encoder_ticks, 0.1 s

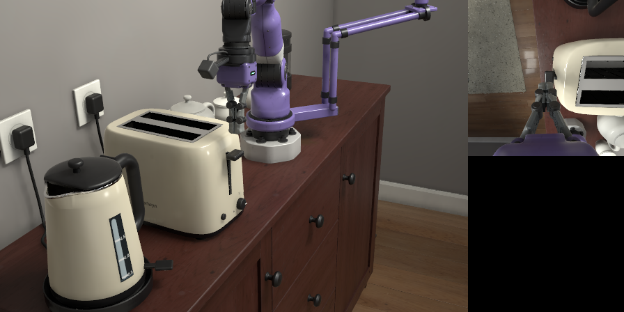R joints 30 20 75 0 77 16, 331 -190 1015, 13 -7 -99, -72 -69 -4, 0. Camera 1317 -496 1416, -87 26 -41, 30 95 -3
2387,2271,2901,2050,2924,2235,0

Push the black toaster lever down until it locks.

2387,2266,2919,2044,2904,2261,0
